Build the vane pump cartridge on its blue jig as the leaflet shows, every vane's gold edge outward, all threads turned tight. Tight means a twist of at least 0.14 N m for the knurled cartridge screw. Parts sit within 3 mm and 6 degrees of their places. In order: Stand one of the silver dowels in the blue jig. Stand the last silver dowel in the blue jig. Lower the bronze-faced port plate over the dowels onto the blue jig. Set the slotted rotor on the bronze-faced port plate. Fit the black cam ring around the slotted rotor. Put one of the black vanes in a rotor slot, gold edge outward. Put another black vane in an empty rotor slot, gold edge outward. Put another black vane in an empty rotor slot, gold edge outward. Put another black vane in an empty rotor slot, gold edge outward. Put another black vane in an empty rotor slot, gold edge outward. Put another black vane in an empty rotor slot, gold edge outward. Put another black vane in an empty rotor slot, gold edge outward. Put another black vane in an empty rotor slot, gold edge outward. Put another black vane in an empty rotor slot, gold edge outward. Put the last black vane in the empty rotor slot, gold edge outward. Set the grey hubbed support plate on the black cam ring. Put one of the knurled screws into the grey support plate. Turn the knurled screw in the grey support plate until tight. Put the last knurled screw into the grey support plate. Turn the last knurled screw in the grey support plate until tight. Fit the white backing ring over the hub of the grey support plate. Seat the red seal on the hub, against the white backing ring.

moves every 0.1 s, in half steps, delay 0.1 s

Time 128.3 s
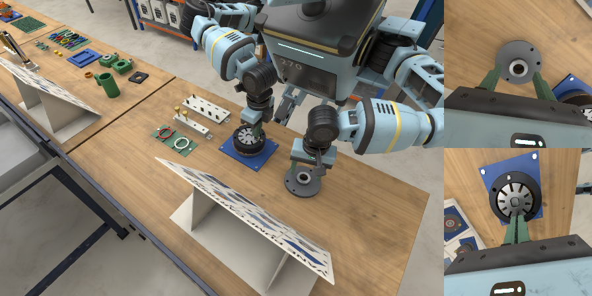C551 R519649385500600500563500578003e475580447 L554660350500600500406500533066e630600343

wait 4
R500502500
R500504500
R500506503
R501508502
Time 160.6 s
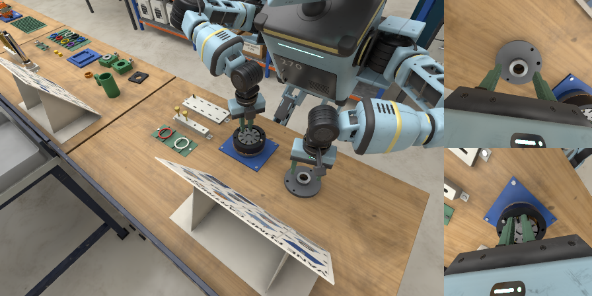C551 R511655397500600500597500526016e466578457 L554660350500600500406500533066e630600343

R497470503
R486456517500496500500
R471454537500490500500
R454468557500484500500
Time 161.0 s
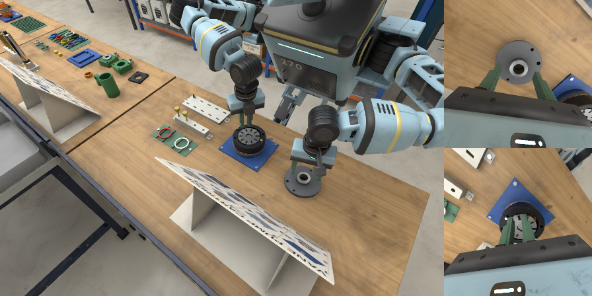C551 R510651398500600500596500526016e465576459 L554660350500600500406500533066e630600343

R440488571500480500500
R433504579500478500500e452506590
R433510579500476500500e458510593
R435514578501476502500
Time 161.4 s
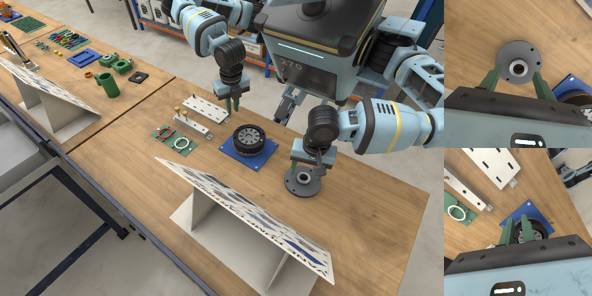C551 R498646413500600499592500540016e456575477 L554660350500600500406500533066e630600343

R435516578503478500500
R435516578502478499500
R435518578500478500500e478532605
R435518578501478502500
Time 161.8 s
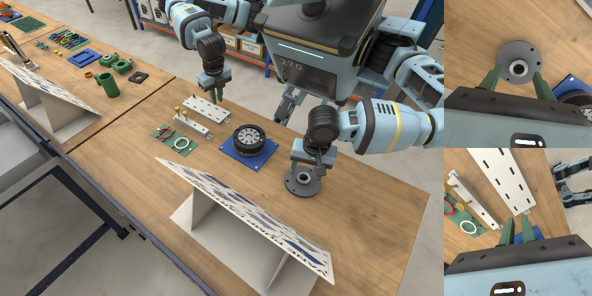C551 R484649430500600500583500556016e448581498 L554660350500600500406500533066e630600343

R437516577501478502500e491552599
R434516577500478500500
R434518577500478500500
R441520570501480502500
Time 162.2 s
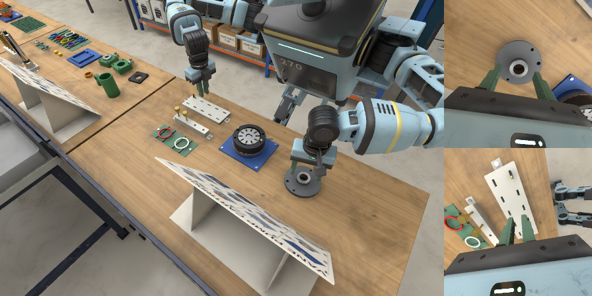C551 R471652445500600500574500567016e446592522 L554660350500600500406500533066e630600343

R451526560503482500500
R468538540503488500500
R484546518500494500500
R494544505
